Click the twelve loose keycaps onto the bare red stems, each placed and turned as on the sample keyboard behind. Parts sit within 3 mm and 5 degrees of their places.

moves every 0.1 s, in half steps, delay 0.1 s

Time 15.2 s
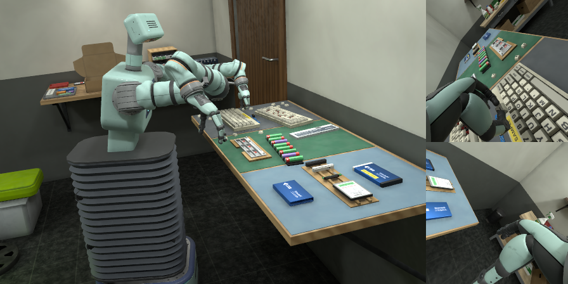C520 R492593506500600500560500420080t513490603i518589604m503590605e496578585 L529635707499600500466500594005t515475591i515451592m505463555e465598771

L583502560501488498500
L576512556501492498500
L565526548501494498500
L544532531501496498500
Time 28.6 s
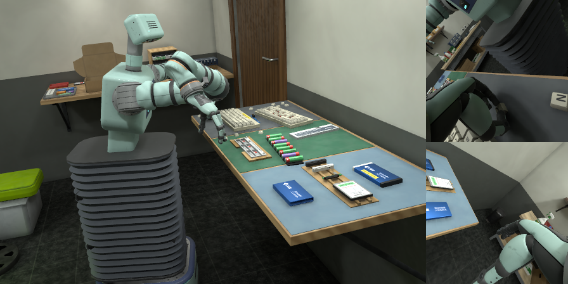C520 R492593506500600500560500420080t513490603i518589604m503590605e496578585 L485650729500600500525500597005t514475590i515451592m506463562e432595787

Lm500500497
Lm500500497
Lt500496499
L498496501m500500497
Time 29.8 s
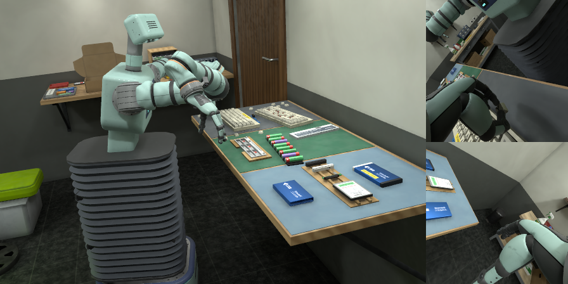C520 R492593506500600500560500420080t513490603i518589604m503590605e496578585 L491636728500600500508500600005t515474591i516451592m506463555e433587787

L582490482500440500500
L584496481500438500500
L584496481499438498500
L584496481499438496500
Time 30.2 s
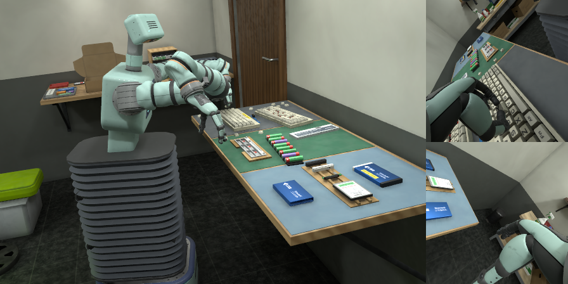C520 R492593506500600500560500420080t513490603i518589604m503590605e496578585 L509635724499600500464499593005t515474591i516451592m506463555e440590785

L584498481499438498500
L584498481501438498500
L584498481501440498500
L584498481501440498500
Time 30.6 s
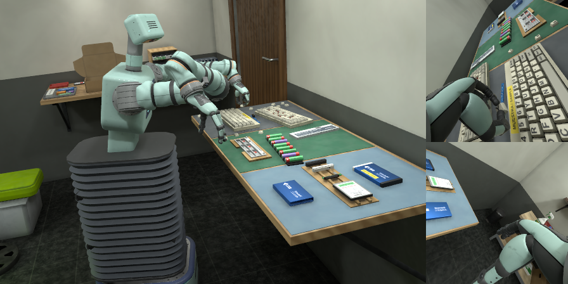C520 R492593506500600500560500420080t513490603i518589604m503590605e496578585 L528635720499600500426499567005t515474591i516451592m506463555e451594780

L584498481501438498500
L586498481501438498500
L583498479501438498500
L583498479501438498500
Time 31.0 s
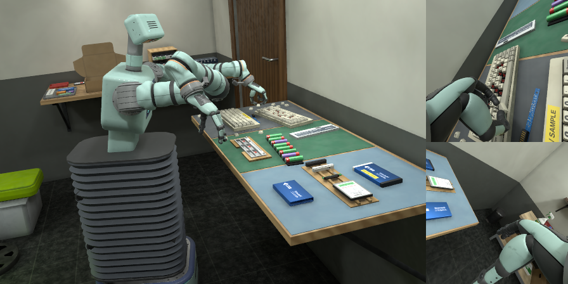C520 R492593506500600500560500420080t513490603i518589604m503590605e496578585 L548635716498600500404499527005t515474591i516451592m506463555e466597771

L584502481501438498500
L580506482501440498500
L568516483503444497500
L555526487503450497500
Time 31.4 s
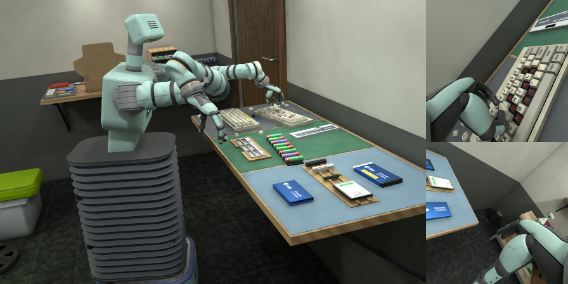C520 R492593506500600500560500420080t513490603i518589604m503590605e496578585 L566636712499600499402499482005t515474591i516451592m506463555e481598755

L533528493501460498500
L513524496501470498500
L502514499502482499500
L498504501502494499500
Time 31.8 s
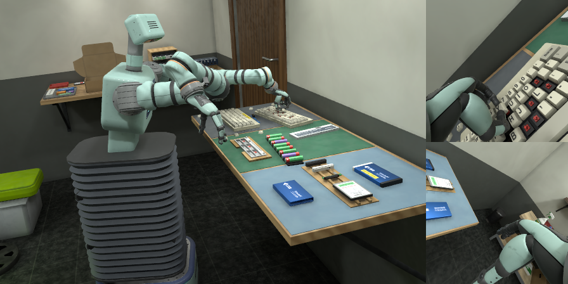C520 R492593506500600500560500420080t513490603i518589604m503590605e496578585 L573642711500600500410499455005t515474591i516451592m506463555e487600742

hold
hold
L498502501
L498508501
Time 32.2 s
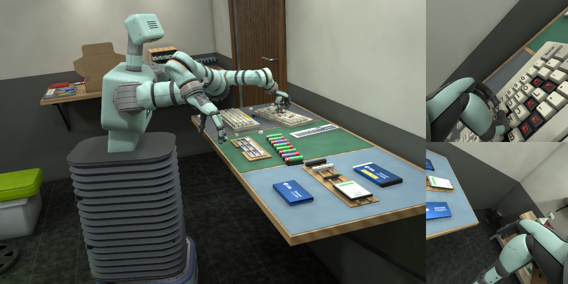C520 R492593506500600500560500420080t513490603i518589604m503590605e496578585 L573642711500600500411500454005t515474591i516451592m506463555e488600741

L498508501
L498506501t500497499i500503499
Lt500499500i500501500
Lt500501500i500499500
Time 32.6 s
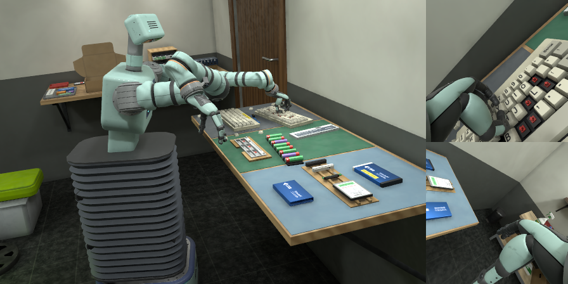C520 R492593506500600500560500420080t513490603i518589604m503590605e496578585 L573645711500600500411500455005t515474591i515451592m506463555e488601740

Lt500502500i500498500
L496498501t500503500i500496500
Lt500501500i500496500m500500503
Li499496500m500500504
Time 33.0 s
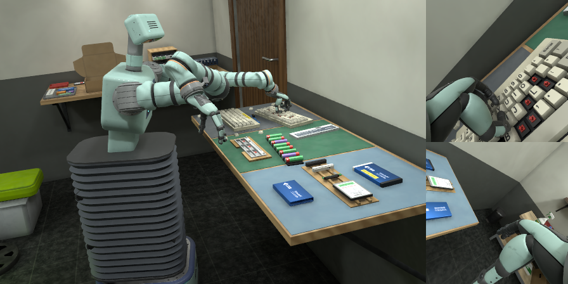C520 R492593506500600500560500420080t513490603i518589604m503590605e496578585 L573645711500600500411500455008t515476591i515449592m506463555e488601740

Li499497500
Li499497500m500500502
hold
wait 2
L501490502502502491500t500502500i500497500m500500501
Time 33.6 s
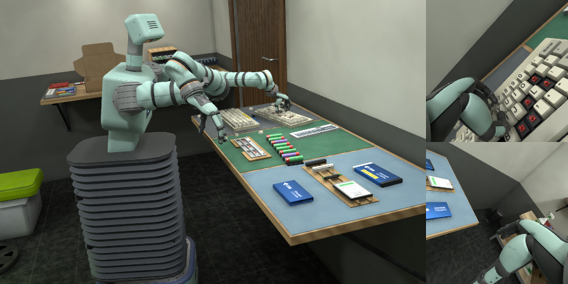C520 R492593506500600500560500420080t513490603i518589604m503590605e496578585 L573645711500600500411500455010t515476591i514445591m506463559e488601740

L503484503506502484500m500500502
L510488508509500481500i500499500
L518494512510500483500m500500502
L512502507506500490500
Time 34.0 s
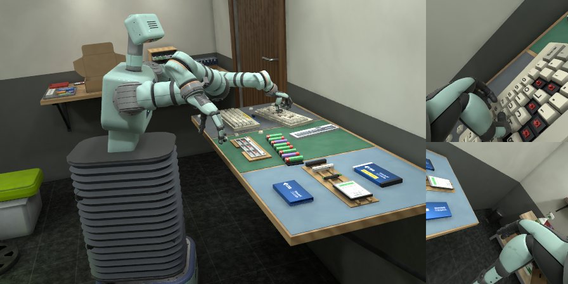C520 R492593506500600500560500420080t513490603i518589604m503590605e496578585 L575643712509599505411510455012t515478591i514442591m506463561e487602742

L503506503
L499510502
L496516501
L496524501t500501501
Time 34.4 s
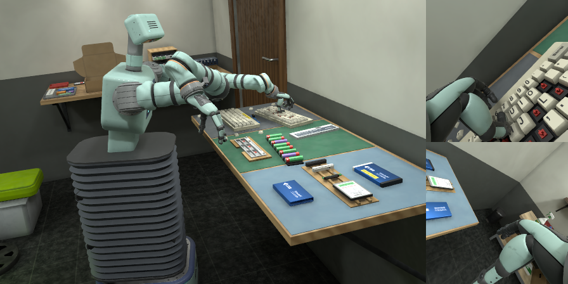C520 R492593506500600500560500420080t513490603i518589604m503590605e496578585 L577644713514599507412515456012t514477590i514443591m506463562e487603741

L499530502
Lt500504503
L502528506t501505505
Lt501506505
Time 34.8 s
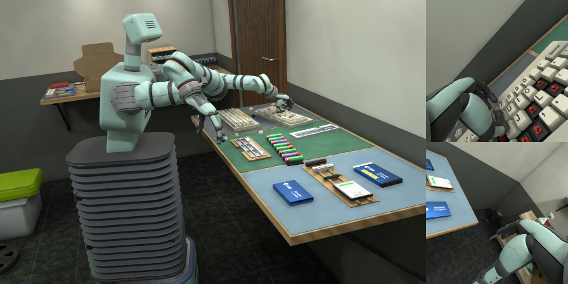C520 R491593505500600500560500420080t513490603i518589604m503590605e496578585 L576645712514599507412515456009t514474587i514443591m506463562e487603740

Lt501506506
Lt501507506
L501532504t501508507
L501536504t501508507
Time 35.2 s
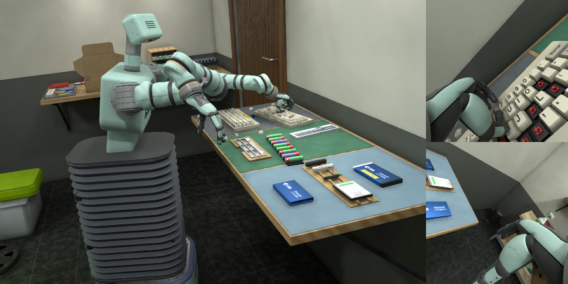C520 R491593506500600500560500420080t513490603i518589604m503590605e496578586 L577645712513599506412514456010t513476588i514443591m506463562e487603740

L499538504
L500538506t502509507
Lt503510507
Lt503511507
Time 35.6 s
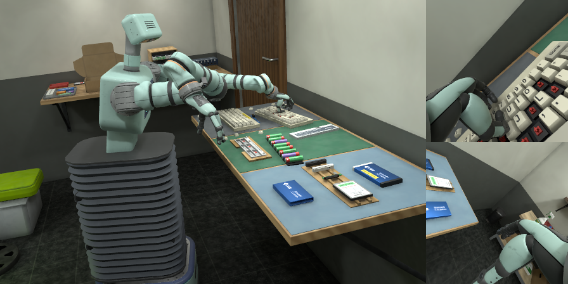C520 R491593506500600500560500420080t513490603i518589604m503590605e496578586 L576645712513599506411514456009t513475588i514443591m506463562e487603740

L500536506t503512508
L502524506t503513508
L502510506
L499492504t503514507
L495476505
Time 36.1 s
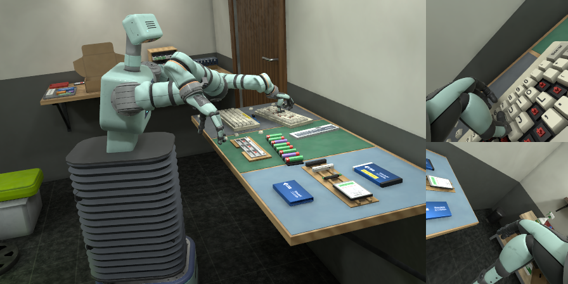C520 R491594506500600500560500420080t513490603i518589604m503590605e496578586 L577644713512599506411514456012t514477590i514443591m506463562e487603740

L477456521500504500500
L458444543497508505500t500502500e475470559
L444460561496516507500t498492496
L437482573496524509500t498490495
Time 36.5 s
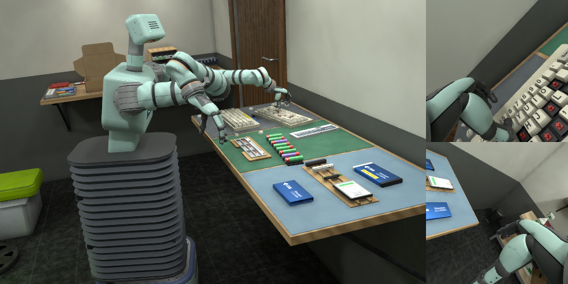C520 R492593506500600500560500420080t513490603i518589604m503590605e496578585 L573637717511599505410512458023t517488596i514443591m506463562e484599748

L436494578495530512500t498492496
L436498578497536511500
L436500576497538511500
L434498576499538511500
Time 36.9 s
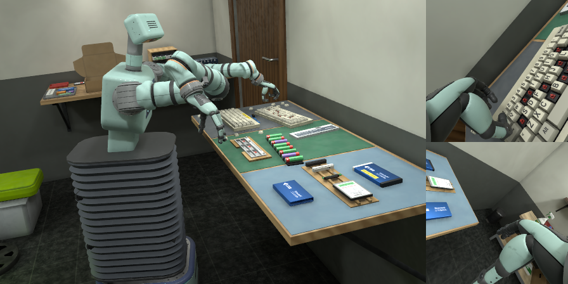C520 R492593506500600500560500420080t513490603i518589604m503590605e496578585 L560635734505600501402505479013t514479591i514443591m506463562e470596767

L434498576500538508500
L435502574499538504500
L442512568499538502500
L451522557498538501500
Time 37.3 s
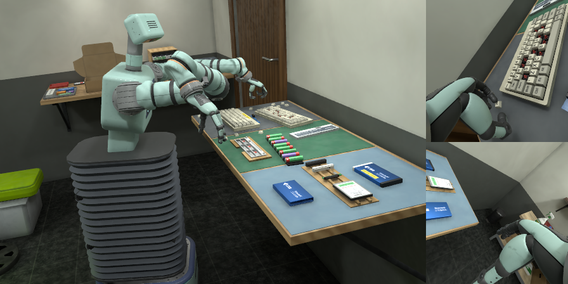C520 R492593506500600500560500420080t513490603i518589604m503590605e496578585 L546635750500600501400500507013t514478591i514443591m506463562e453590779

L467526538500536500500
L483526519500528500500
L491516507500516500500
L496504501500506500500
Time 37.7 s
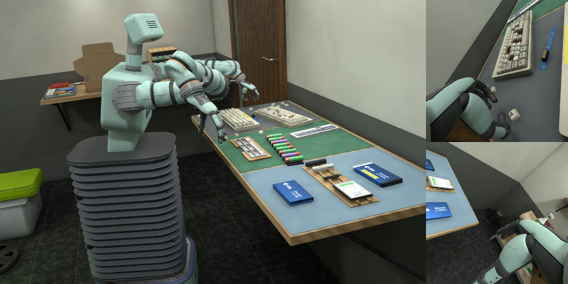C520 R492593506500600500560500420080t513490603i518589604m503590605e496578585 L538641759500600500405500532013t514478591i514443591m506463562e445590783

hold
hold
hold
hold
L499510498
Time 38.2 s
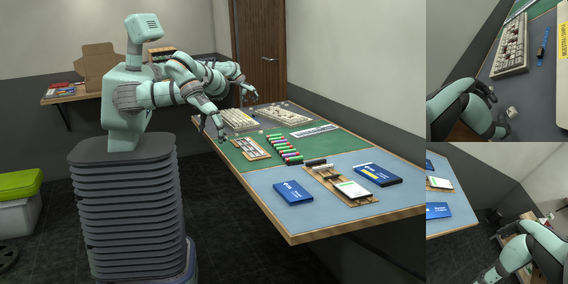C520 R492593506500600500560500420080t513490603i518589604m503590605e496578585 L538642759500600500406500535013t514478591i514443591m506463562e445591783

L502524499
L502530499
L500530500t500499499i500502500
L498522501t500497500i500505501
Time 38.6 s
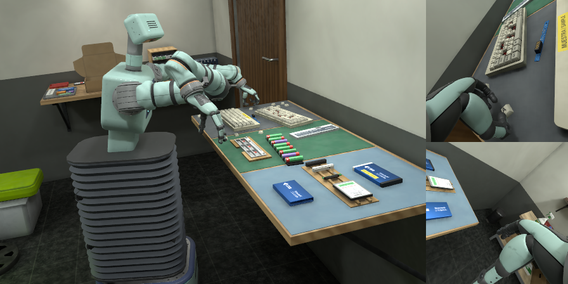C520 R492593506500600500560500420080t513490603i518589604m503590605e496578585 L539648759500600500406500535012t514478591i514443591m506463562e446594782

L496512499t500497500i500505500
Lt500497500i500505500
L498498499t500497500i501505500
Li500505500
